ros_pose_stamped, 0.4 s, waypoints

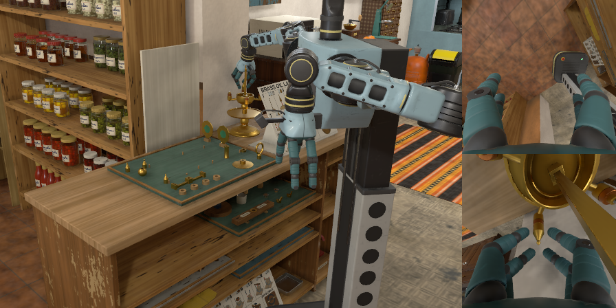R 144 -855 212, 8 -35 -93, 97 23 0, 26, tips 19 -22 131, 19 21 131, -19 14 129, -19 -14 129. L 263 428 336, 0 0 -100, 0 -100 0, 112, tips 19 66 131, 19 -66 131, -19 -66 131, -19 66 131. Base. Camera 552 1350 751, -15 -92 -37, -99 16 1
right_pose: {position: {x: 0.1442, y: -0.8546, z: 0.2117}, orientation: {x: 0.610, y: 0.771, z: -0.114, w: 0.142}}
right_gripper: {position: 0.0265}
right_thumb: {thumb_x: 0.0189, thumb_y: -0.0220, thumb_z: 0.1311}
right_index: {index_x: 0.0186, index_y: 0.0207, index_z: 0.1310}
right_middle: {middle_x: -0.0186, middle_y: 0.0139, middle_z: 0.1287}
right_ring: {ring_x: -0.0186, ring_y: -0.0140, ring_z: 0.1288}
left_pose: {position: {x: 0.2626, y: 0.4278, z: 0.3357}, orientation: {x: -1.000, y: 0.000, z: 0.001, w: 0.000}}
left_gripper: {position: 0.1117}
left_thumb: {thumb_x: 0.0186, thumb_y: 0.0661, thumb_z: 0.1310}
left_index: {index_x: 0.0186, index_y: -0.0661, index_z: 0.1310}
left_middle: {middle_x: -0.0186, middle_y: -0.0661, middle_z: 0.1310}
left_ring: {ring_x: -0.0186, ring_y: 0.0661, ring_z: 0.1310}
base: {forward: 0.0000, left: 0.0000, turn_left: 0.000}

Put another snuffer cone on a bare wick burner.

right_pose: {position: {x: 0.1490, y: -0.8500, z: 0.2562}, orientation: {x: 0.593, y: 0.785, z: -0.111, w: 0.140}}
right_gripper: {position: 0.0425}
right_thumb: {thumb_x: 0.0189, thumb_y: -0.0299, thumb_z: 0.1309}
right_index: {index_x: 0.0186, index_y: 0.0299, index_z: 0.1309}
right_middle: {middle_x: -0.0186, middle_y: 0.0286, middle_z: 0.1307}
right_ring: {ring_x: -0.0186, ring_y: -0.0287, ring_z: 0.1309}
left_pose: {position: {x: 0.2625, y: 0.4277, z: 0.3357}, orientation: {x: -1.000, y: 0.000, z: 0.001, w: 0.000}}
